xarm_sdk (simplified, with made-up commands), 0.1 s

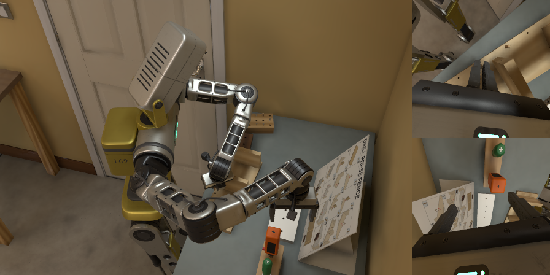R 470 -280 317, 0 0 -100, -100 0 0, 104. L 224 26 73, -15 35 -93, 92 39 0, 6. Base. Camera 302 -1019 1445, -6 69 -73, 100 4 -5
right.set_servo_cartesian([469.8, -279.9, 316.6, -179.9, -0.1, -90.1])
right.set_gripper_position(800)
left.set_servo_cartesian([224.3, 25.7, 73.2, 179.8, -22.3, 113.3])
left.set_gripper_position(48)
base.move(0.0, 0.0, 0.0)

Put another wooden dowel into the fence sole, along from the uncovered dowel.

right.set_servo_cartesian([469.8, -280.0, 316.6, -179.9, -0.1, -90.1])
left.set_servo_cartesian([225.1, 26.3, 59.2, 179.8, -22.3, 113.4])
left.set_gripper_position(2)
